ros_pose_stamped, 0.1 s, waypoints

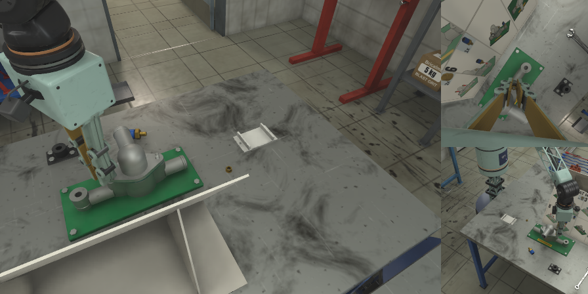R 955 -531 99, 0 0 -100, 46 -89 0, 12. Camera 923 -121 538, -33 -60 -73, -88 47 2
pose: {position: {x: 0.9549, y: -0.5313, z: 0.0991}, orientation: {x: -0.972, y: -0.237, z: 0.002, w: 0.001}}
gripper: {position: 0.0119}

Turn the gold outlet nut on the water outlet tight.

pose: {position: {x: 0.9555, y: -0.5382, z: 0.0991}, orientation: {x: -0.995, y: 0.104, z: 0.001, w: 0.001}}
gripper: {position: 0.0002}
